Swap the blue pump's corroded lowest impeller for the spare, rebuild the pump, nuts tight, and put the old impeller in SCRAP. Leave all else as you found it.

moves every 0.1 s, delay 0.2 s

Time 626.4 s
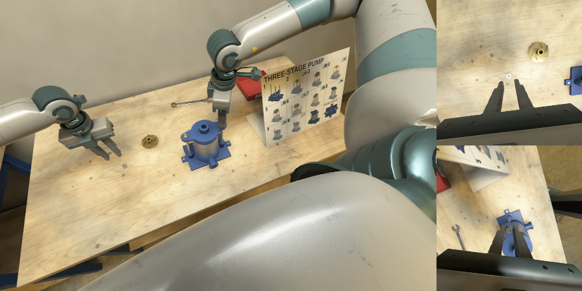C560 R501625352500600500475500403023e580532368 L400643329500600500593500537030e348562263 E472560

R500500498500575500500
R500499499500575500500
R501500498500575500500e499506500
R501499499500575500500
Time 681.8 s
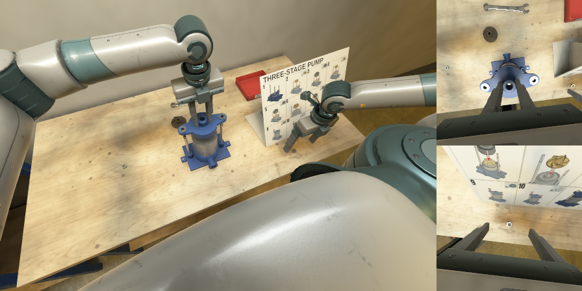C560 R579654344500600500594500535112e645546308 L484615345500600500593500537035e405550313 E472560

L499496498
L498496497
R499499499
hold
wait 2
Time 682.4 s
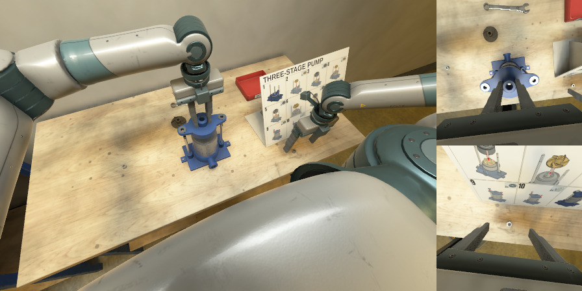C560 R579654344500600500594500535112e645546309 L483615345500600500593500537035e404550313 E472560

R500509499500500500460 L500500499
R499519499500500500460 L500504500
R499527499500499500460 L500509500
R500529499500499500460 L500511499
R500525498500500500476 L500512498
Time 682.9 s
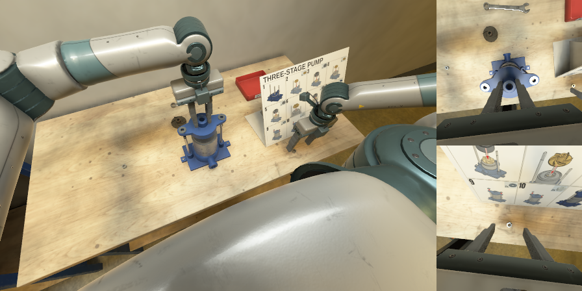C560 R579657344500600500594500534072e644547310 L483616345500600500593500537035e404550313 E472560

R500520498 L500512498
R499512498 L500512498e502507500
L500512498500499500500e502506500
L500510498e502506500
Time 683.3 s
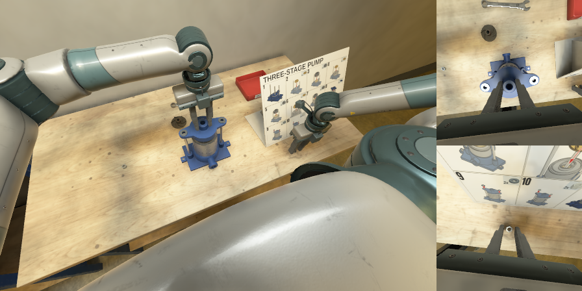C560 R579666344500600500594500535030e641548316 L484621345500600500593500537035e404553313 E472560

L499507498e502506500
L499504498e501503500
hold
R500499499
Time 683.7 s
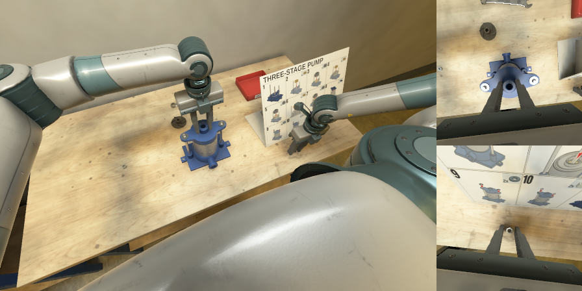C560 R579668344500600500594500535030e641549317 L484625345501600500593499538035e404556313 E472560

hold
hold
hold
L500500499
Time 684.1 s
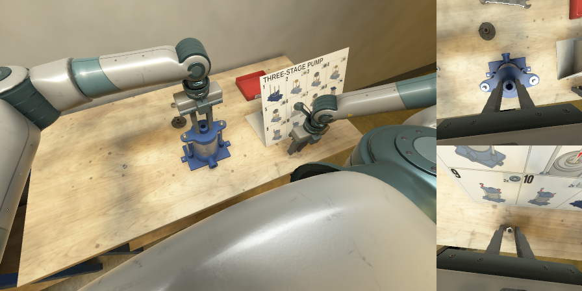C560 R579667345500600500594500535030e641549317 L484626345502600501593498538035e404556313 E472560

L500499499
L501498499
L501499499500500502500
hold
L501500499
L501501499
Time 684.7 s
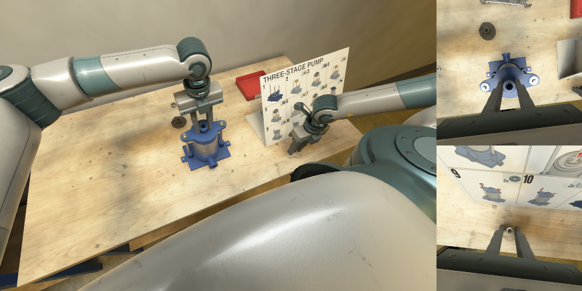C560 R579667345500600500594500535030e641549317 L484626345501600500593499538035e404556313 E472560

L500501499
hold
hold
hold
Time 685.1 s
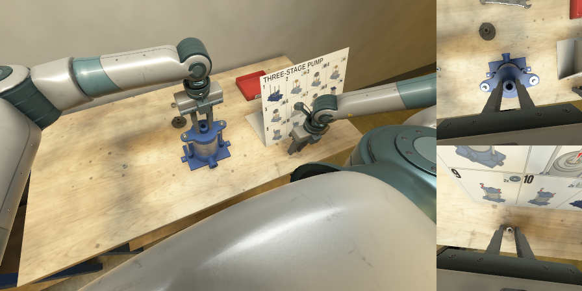C560 R579667345500600500594500535030e641549317 L484626346502600501593498537035e404556313 E472560

L500499499
L500497499
L500495498
L500493498
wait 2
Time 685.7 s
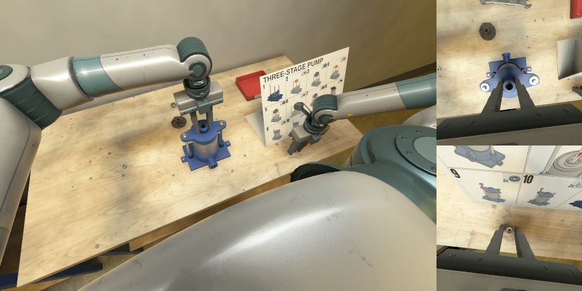C560 R579667344500600500594500535030e641549317 L484625345501600500593499537035e404556313 E472560

hold
hold
hold
hold
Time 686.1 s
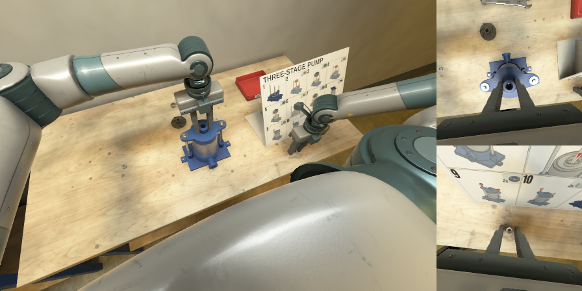C560 R579667344500600500594500535030e641548317 L484625345500600500593500538035e405555313 E472560

L499496499500501500500
hold
L498497498
L499499498
L499500498
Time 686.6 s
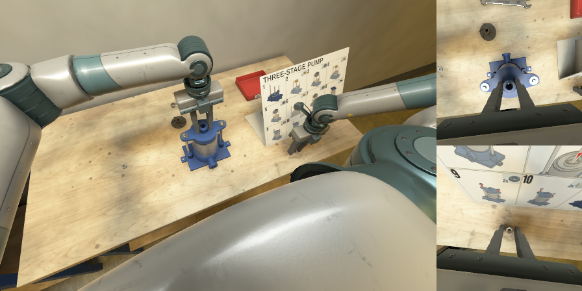C560 R579667344500600500594500535030e641548317 L484625345500600500593500537035e405555313 E472560

L500500498
L500500498
L500501498
hold
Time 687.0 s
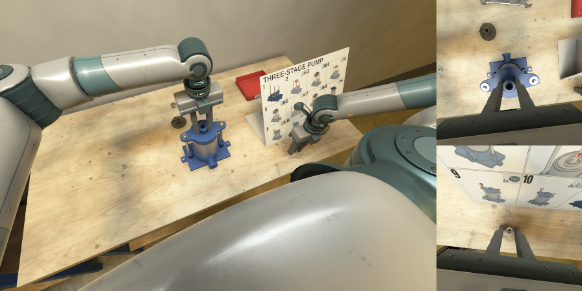C560 R579667344500600500594500535030e641549317 L483626345500600500593500537035e404556313 E472560

hold
hold
L500496498
hold
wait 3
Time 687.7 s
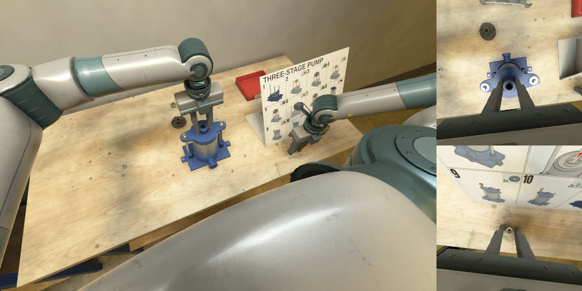C560 R579667344500600500594500535030e641548317 L484626345500600500593500537035e405556313 E472560

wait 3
R500499498500500500470 L499499498500500500515
L499500498
L499501498
L499503499
R499496499 L499499499
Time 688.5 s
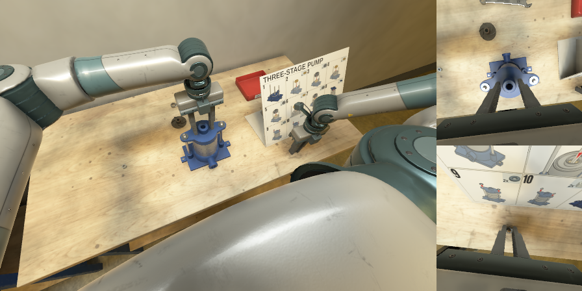C560 R579667344500600500594500535017e641549317 L484626345500600500593500537050e405556313 E472560

R499485500 L499488499
R497471500501499500500 L498475498
R492453502501496500500 L492460498501499500500
R483441504500492500500 L483454499501497500500
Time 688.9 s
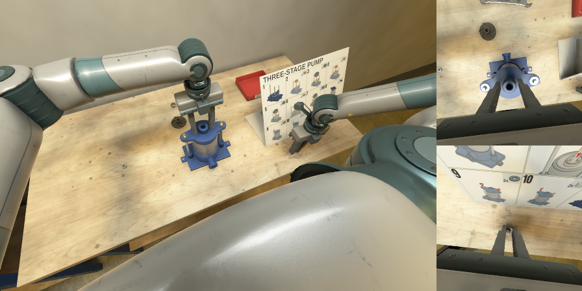C560 R579666344500600500594500535016e641548316 L483626345500600500593500537050e405556313 E472560

R467438511500486500500 L466467501500494500500
R453443517500480500500 L449487503500492500500
R440451522500475499500 L436508504499490500500
R433458524499472499500 L429520504500489500500e450509473
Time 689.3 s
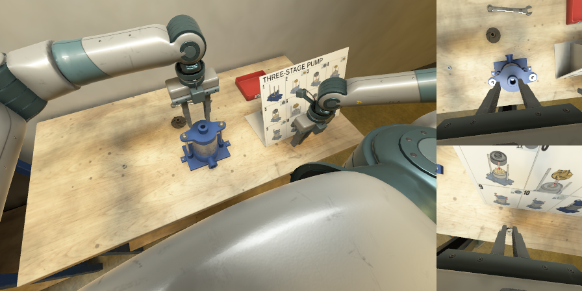C560 R574650347499600501591500541016e643546313 L479613346500600501592500539050e400549312 E472560

R430461521500471499500 L427525500500488500500
R429462517500471500500e450496564 L426527496500487500500
R428461510500470500500e446491562 L427527490500487500500
R428461504500470500500e440487560 L427527486500487500500
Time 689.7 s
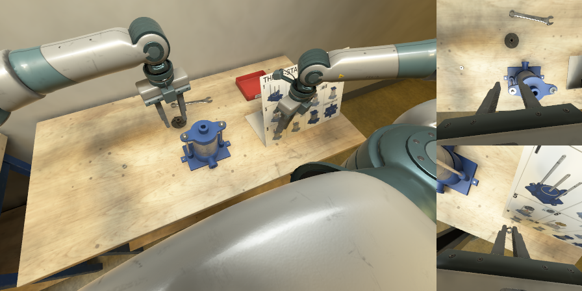C560 R555636354500600500576500565016e633547329 L458618347500600500587500550050e385551304 E472560

R427461497500470500500e435486556 L428528480500487500500
R427462492500470500500e434483551 L429528476500487500500
R427463487500470500500e431481547 L431528470500487500500
R430465484500471500500e429480541 L433529467500488500500
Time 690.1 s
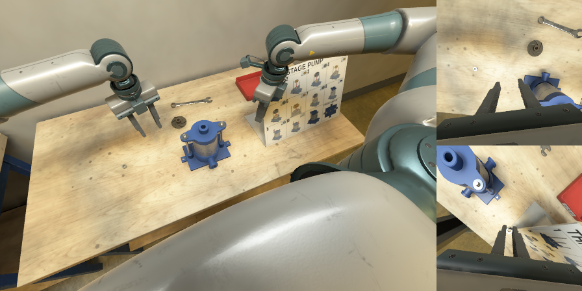C560 R532624357500600500550500587016e616544349 L435627344500600500579499562050e368556291 E472560

R437472484500474500500 L436532466500488501500
R447485485500478500500 L442539467500489501500
R464504489500485501500 L454548473500491501500
R479519494 L468555480500494500500e490526471
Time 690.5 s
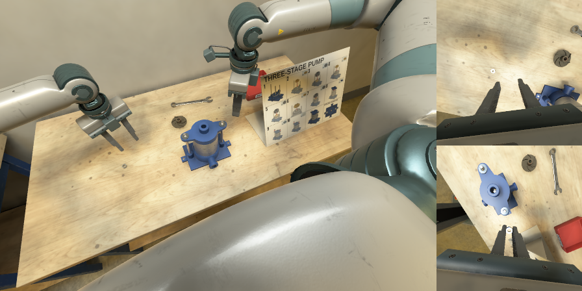C560 R510612354500600500520500598016e594537363 L414636335501600500569499572050e354560274 E472560

R492527497 L482551488e498524484
R498524499 L492540494
R501516499 L497524497
L499512499
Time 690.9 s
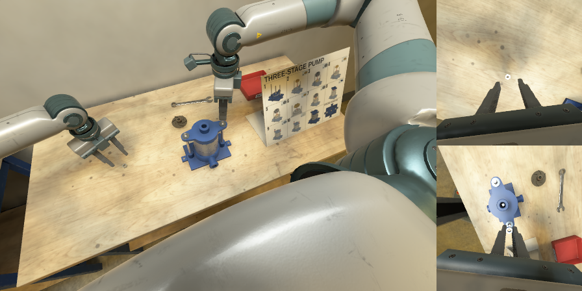C560 R501616352500600500507500600016e584539368 L401653329501600500563499577050e350568263 E472560

hold
hold
hold
hold
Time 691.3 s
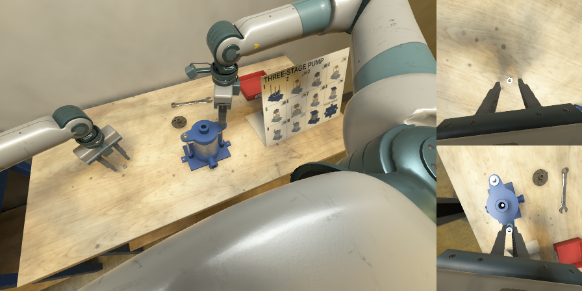C560 R501621351499600500507500600016e583542368 L400659328500600500563500578050e350572262 E472560

hold
L501499499
R501500500 L502499500
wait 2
R500499499
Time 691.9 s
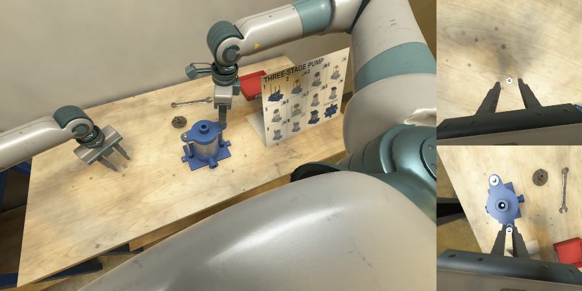C560 R501621352500600500507500600016e583542368 L400659328500600500563500578050e350572262 E472560

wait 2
R500503498
R500507498
R501510499 L500499499
R501509499
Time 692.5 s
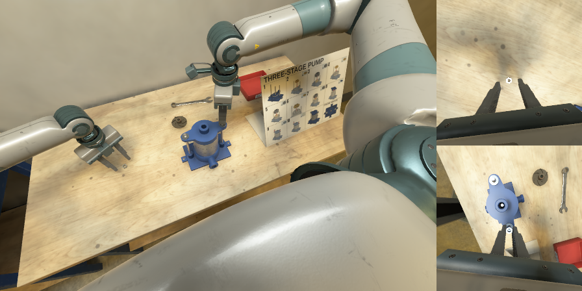C560 R501621352500600500507500600016e584542368 L401659329500600500563500578050e350572263 E472560

R500506499
R500502499500503500500
R500500499500523500500
R500499499500545500500
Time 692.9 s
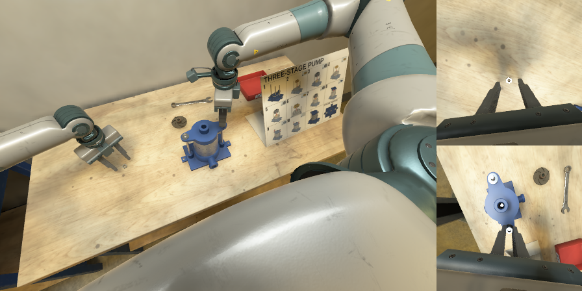C560 R501624352500600500507500600016e583544368 L401659329500600500563500578050e350572262 E472560

R500499499500563500500e498502501
R500499499500570500500
R500499499500573500500
R500499499500574500500
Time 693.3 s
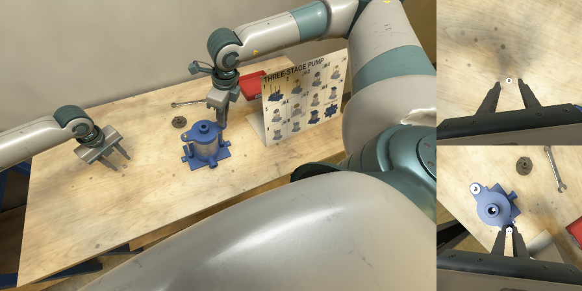C560 R501624352500600500552500585016e583545368 L401659329500600500563500578050e350572263 E472560

R500499499500574500500e499506500
R500499499500574500500
R500499499500574500500e498504500
R500499499500575500500
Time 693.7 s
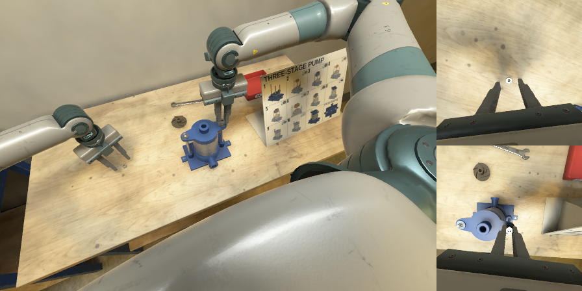C560 R501624352500600500598500521016e583547368 L400659329500600500563500578050e350572262 E472560

R500499499500575500500e499504500
R500499499500575500500
R500499499500574501500e500503500
R500499499500574501500
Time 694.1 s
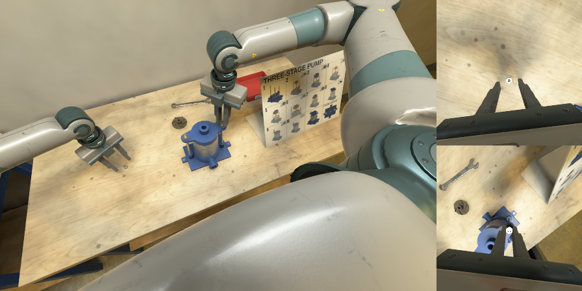C560 R501626352500600500582500442016e583549368 L400660329500600500563500578050e350573263 E472560

R500499499500574500500
R500499499500575500500
R500499499500575500500e500503500
R500499499501575500500
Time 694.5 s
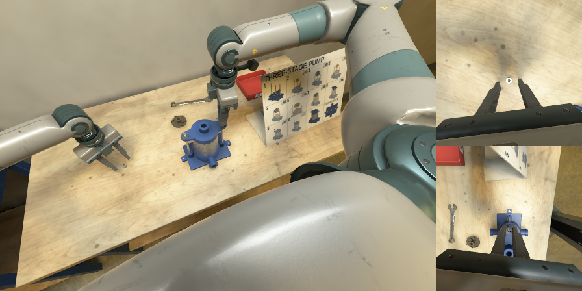C560 R501623352500600500513500401016e584548368 L401658329500600500563499578050e350571263 E472560

R500499499501575500500
R500499499501575500500
R500499499500574500500e499506499
R500499499500574500500
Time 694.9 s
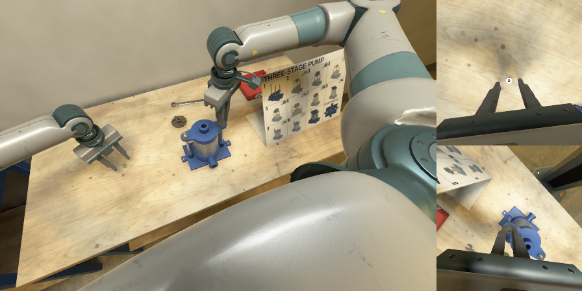C560 R501624352500600500436500423016e584550367 L400658329500600500563500578050e350571263 E472560

R500499499500574500500
R500499499500576500500e498504500
R500499499500574500500
R500499499500556500500
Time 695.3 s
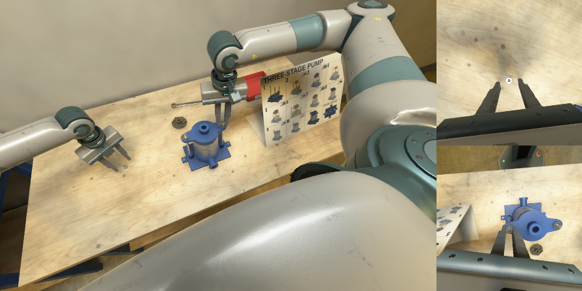C560 R501626352500600500400500495016e584554367 L400660329500600500563500578050e350572263 E472560

R500499499500533500500
hold
hold
hold
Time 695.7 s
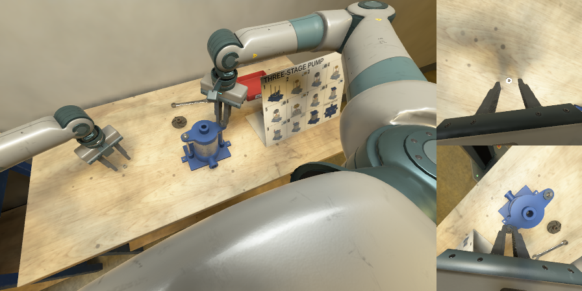C560 R501625352500600500414500551016e584554367 L401659329500600500563500578050e350572263 E472560

hold
R500499499500478500510
R500499499500454500507e498497501
R500499499501435500500
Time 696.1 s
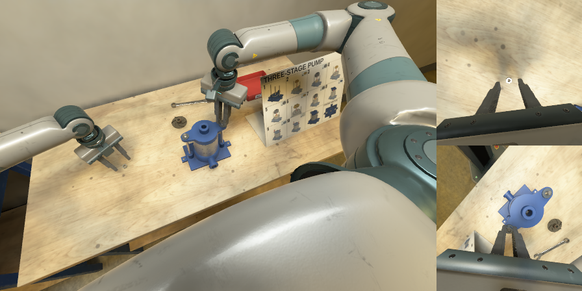C560 R501625352500600500414500552016e584554367 L400659329500600500563500578050e350572263 E472560

R500499499501428500500
R500499498500426500500e497495501
R501499498500426500500
R501499499500425500500
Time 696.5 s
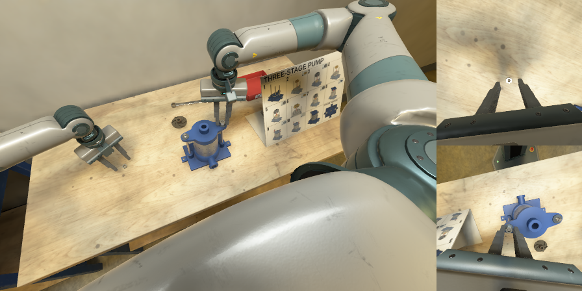C560 R501625352500600500401500487023e584553367 L401659329500600500563500578050e350572263 E472560

R501499499500425500500e500494501
R500499499500425500500
R500499499500425500500
R500499499500425500500e499495501
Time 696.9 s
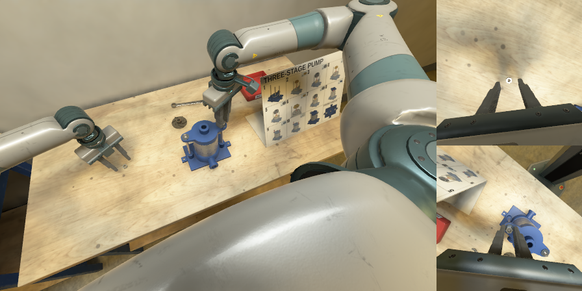C560 R501625352500600500442500418023e584552367 L401660329500600500563500578050e350572263 E472560

R500499498500425500500
R500499498500425500500
R500499499500425500500e499495501
R500499499500425500500
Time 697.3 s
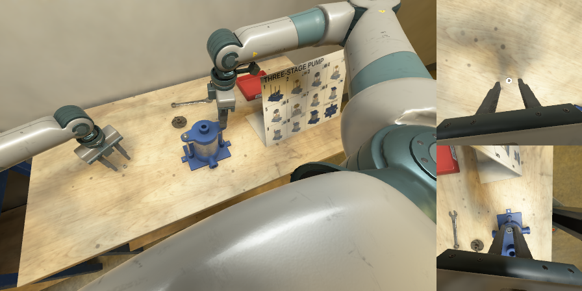C560 R501625352500600500522500402023e584550367 L401659329500600500563500578050e350572263 E472560

R500499499500425500500
R500499498500425500500e498495501
R500499499500425500500
R501498499500425500500
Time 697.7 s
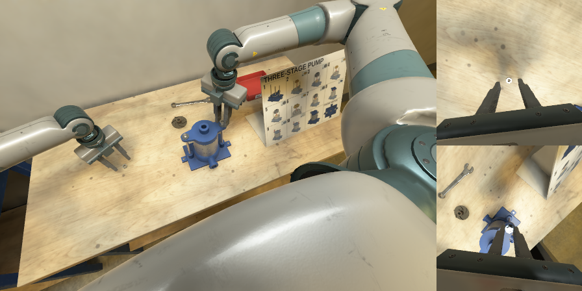C560 R501625352500600500587500450023e584548368 L400659329500600500563500578050e350572263 E472560

R501498499500425500500e499493501
R501499499500425500500
R500499499501425500500
R499499499501425500500e497496501
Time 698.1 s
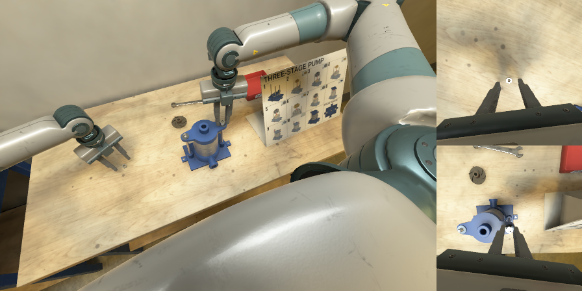C560 R501624352500600500595500530023e584546368 L401659329500600500563500578050e350571263 E472560

R500499499500425500500
R500499499500426500500
R501500499500443500500e497496501
R501499499501466500500
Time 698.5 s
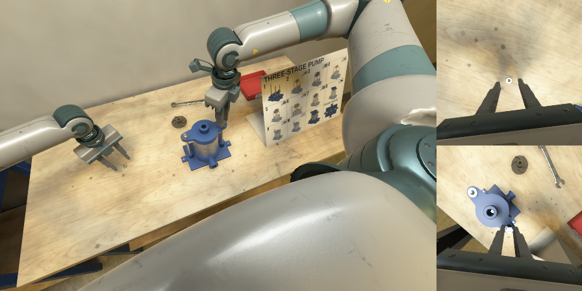C560 R501624352500600500542500591023e583545368 L400659329500600500563500578050e350572263 E472560

R500499499
hold
hold
hold
